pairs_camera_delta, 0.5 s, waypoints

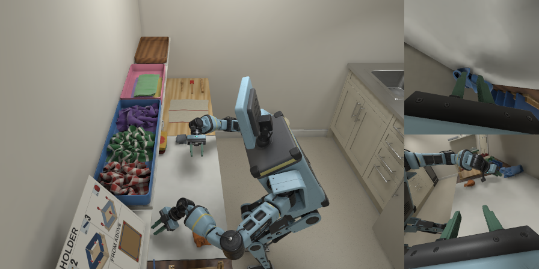R -31 117 1743, 3 87 -50, -100 2 -3, 50. L -236 479 1487, -75 63 21, 45 72 -53, 25. Base. Camera 1348, 2 -78 -62

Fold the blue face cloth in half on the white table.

R: position x=+0 y=+0 z=+0 | L: position x=-12 y=+11 z=+14 rotation rx=-13.1 ry=+5.8 rz=+3.8 grip=-1 | base forward=+0 left=+0 turn_left=+0.0
